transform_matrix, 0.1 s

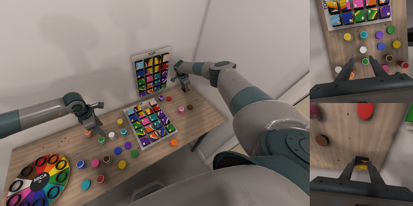R 725 -563 875, 1 -38 -93, 100 2 0, 49. L 558 128 943, 1 -10 -99, -100 -10 0, 62. Base. Camera 129 -31 1585, 59 -25 -77, -39 -92 0
right matrix: -0.019 1.000 0.008 0.725 0.926 0.021 -0.376 -0.563 -0.376 0.000 -0.927 0.875; gripper: 0.049
left matrix: 0.095 -0.995 0.012 0.558 -0.990 -0.096 -0.101 0.128 0.102 -0.002 -0.995 0.943; gripper: 0.062
base: 0.000 0.000 0.000

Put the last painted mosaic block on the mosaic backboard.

right matrix: -0.285 0.953 0.106 0.720 0.884 0.304 -0.355 -0.529 -0.371 -0.008 -0.929 0.896; gripper: 0.039
left matrix: 0.095 -0.995 0.012 0.558 -0.990 -0.096 -0.102 0.128 0.102 -0.002 -0.995 0.944
